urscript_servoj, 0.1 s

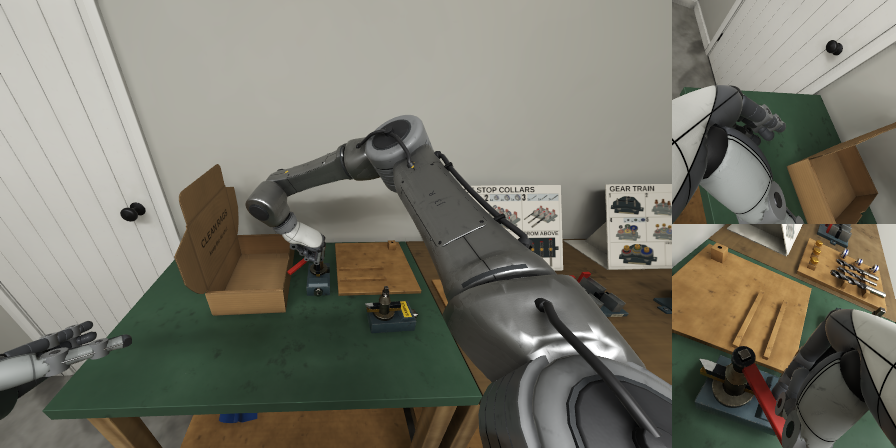R joints 101 51 -116 71 -80 91 -15, 670 -333 119, 24 -4 -97, -62 -77 -12, 0, tips 23 48 87, 18 55 133, 6 47 81, -11 43 71. L joints 35 42 -9 142 -137 90 -48, 519 91 257, 43 -86 -29, -77 -51 37, 104, tips 9 10 133, 25 -112 135, 6 -113 135, -11 -113 131. Torso joints 707. Base. Camera 131 -52 573, 72 -50 -48, -57 -82 0
servoj([1.7709, 0.8944, -2.0234, 1.2372, -1.3897, 1.5917, -0.2555]) # right
rq_move(255) # right
set_thumb([0.023, 0.048, 0.087]) # right
set_index([0.018, 0.055, 0.133]) # right
set_middle([0.006, 0.047, 0.081]) # right
set_ring([-0.011, 0.043, 0.071]) # right
servoj([0.6183, 0.7404, -0.1491, 2.4869, -2.3976, 1.5732, -0.8311]) # left
rq_move(0) # left
set_thumb([0.009, 0.010, 0.133]) # left
set_index([0.025, -0.112, 0.135]) # left
set_middle([0.006, -0.113, 0.135]) # left
set_ring([-0.011, -0.113, 0.131]) # left
set_torso([0.707])
set_base([0.000, 0.000, 0.0000])

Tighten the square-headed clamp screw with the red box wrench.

servoj([1.7553, 0.8439, -2.0122, 1.1385, -1.3855, 1.5967, -0.2951]) # right
set_thumb([0.022, 0.048, 0.087]) # right
set_index([0.018, 0.054, 0.133]) # right
set_middle([0.006, 0.047, 0.080]) # right
set_ring([-0.011, 0.043, 0.072]) # right
